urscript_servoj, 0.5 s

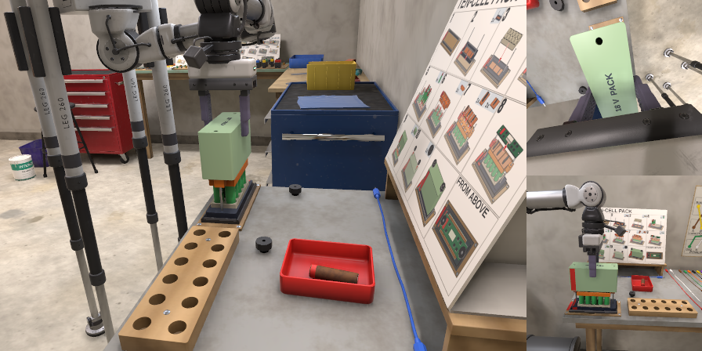R joints -53 99 82 106 79 95 -5, 718 -5 157, 0 0 -100, -76 -65 0, 57. Torso joints 662. Camera 1273 -373 327, -72 59 -37, 64 77 -3
servoj([-0.9330, 1.7247, 1.4323, 1.8585, 1.3866, 1.6559, -0.0847])
rq_move(123)
set_torso([0.662])

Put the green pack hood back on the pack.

servoj([-0.9385, 1.6694, 1.5104, 1.8851, 1.4622, 1.5951, -0.0918])
rq_move(133)
